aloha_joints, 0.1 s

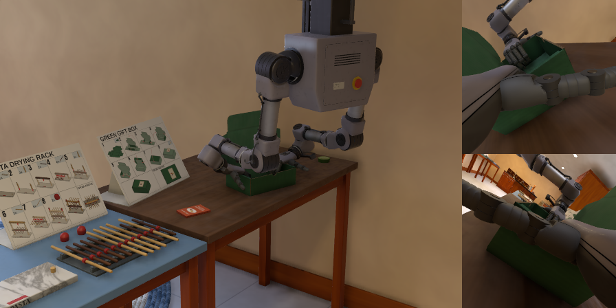R joints 9 3 79 66 -93 -95, 403 -98 809, -2 43 -90, -6 90 43, 10, tips 123 7 35, 20 34 103, 5 30 100, -11 44 114, -27 39 98. L joints 5 -2 88 48 -92 -84, 396 107 804, -3 -22 -98, -4 98 -21, 92, tips 115 2 63, 26 -106 124, 5 -105 125, -16 -107 122, -39 -101 104. Torso joints 550. Base. Camera -1663 1582 1707, 79 -55 -28, -57 -82 0
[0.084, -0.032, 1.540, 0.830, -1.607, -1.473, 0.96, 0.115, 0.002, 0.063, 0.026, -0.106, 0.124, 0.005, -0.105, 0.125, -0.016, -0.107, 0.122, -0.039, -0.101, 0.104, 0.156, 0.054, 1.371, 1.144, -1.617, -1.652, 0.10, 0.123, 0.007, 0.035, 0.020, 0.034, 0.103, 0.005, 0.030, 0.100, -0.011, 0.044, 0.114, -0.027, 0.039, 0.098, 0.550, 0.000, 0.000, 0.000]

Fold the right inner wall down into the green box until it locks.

[0.083, -0.031, 1.580, 0.823, -1.652, -1.414, 0.91, 0.115, 0.001, 0.064, 0.026, -0.106, 0.124, 0.005, -0.096, 0.126, -0.016, -0.106, 0.122, -0.040, -0.101, 0.103, 0.138, 0.046, 1.453, 1.147, -1.642, -1.586, 0.08, 0.123, 0.007, 0.035, 0.020, 0.034, 0.103, 0.005, 0.027, 0.096, -0.011, 0.044, 0.114, -0.027, 0.039, 0.097, 0.550, 0.000, 0.000, 0.000]
